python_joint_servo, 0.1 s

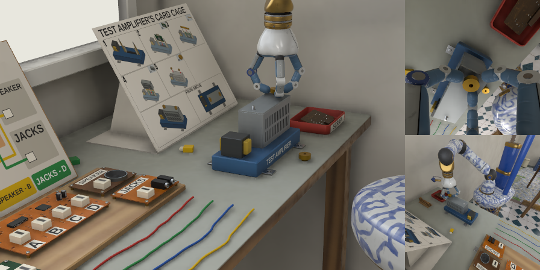R joints 55 57 96 103 -57 88 -149, 489 13 111, 1 -1 -100, -95 -31 0, 33, tips 0 -24 132, 21 12 132, -21 12 133. Torso joints 407. Camera -462 1105 503, 70 -64 -32, -68 -73 -2
arm.servo_j([0.961, 0.991, 1.673, 1.790, -0.992, 1.535, -2.604])
arm.gripper.move(0.033)
arm.move_thumb(0.000, -0.024, 0.132)
arm.move_index(0.021, 0.012, 0.132)
arm.move_middle(-0.021, 0.012, 0.133)
torso.move(0.407)

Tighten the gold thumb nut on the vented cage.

arm.servo_j([0.967, 0.986, 1.673, 1.797, -0.988, 1.530, -2.586])
arm.gripper.move(0.023)
arm.move_thumb(0.000, -0.019, 0.132)
arm.move_index(0.018, 0.010, 0.132)
arm.move_middle(-0.017, 0.010, 0.133)
